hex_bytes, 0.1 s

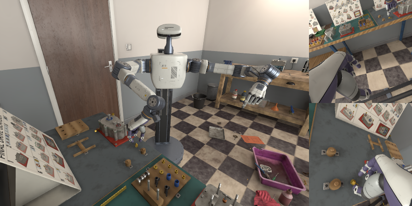R -89 482 604, 0 100 0, -98 0 -18, 13, tips 15 27 124, 15 67 126, 6 43 74, -10 40 66, -22 39 59. L 535 354 782, -26 95 17, 57 1 82, 41, tips 15 -8 124, 15 -85 126, 7 -44 74, -10 -40 66, -22 -39 60. Base. Camera 1379, 0 41 91, 100 -1 0

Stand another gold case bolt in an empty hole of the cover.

7FE7FA83E800800800DD180080080080080080080080080080080080080080080080080080080080080091E800800800800800800800800800800800800800800800800800800
